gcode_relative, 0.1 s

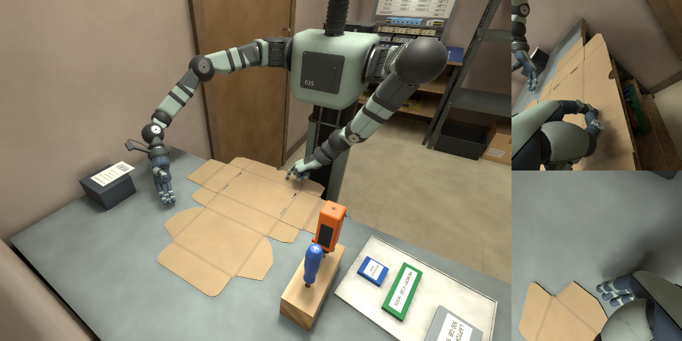R 668 -245 876, 42 91 -6, 15 -13 -98, 81, tips 13 -10 103, 18 89 104, 3 90 106, -11 90 102. L 334 58 811, 1 0 -100, -45 89 -1, 0, tips 27 -66 79, 24 -92 102, 5 -33 54, -9 -32 50. Base. Camera 998 313 1391, -66 -45 -61, -55 83 -2

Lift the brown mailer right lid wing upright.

T1 G91 G1 X0.8 Y1.1 Z-0.2
T2 G91 G1 X0.0 Y0.2 Z-5.9
